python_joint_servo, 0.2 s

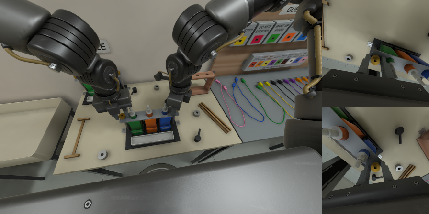R joints 126 15 -111 133 -59 19 -33, 371 -109 939, 0 0 -100, 87 -50 0, 31. L joints 127 15 -111 133 -58 19 33, 370 113 939, 0 0 -100, 11 -99 0, 31. Torso joints 629. Base. Camera 122 -10 1315, 58 -9 -81, -15 -99 0
right.servo_j([2.200, 0.256, -1.929, 2.318, -1.024, 0.327, -0.580])
right.gripper.move(0.031)
left.servo_j([2.210, 0.261, -1.942, 2.325, -1.013, 0.330, 0.574])
left.gripper.move(0.031)
torso.move(0.629)
base.move(0.000, 0.000, 0.000)

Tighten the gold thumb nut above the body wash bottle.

right.servo_j([2.195, 0.256, -1.919, 2.315, -1.035, 0.329, -1.138])
left.servo_j([2.207, 0.269, -1.937, 2.327, -1.018, 0.329, 1.122])
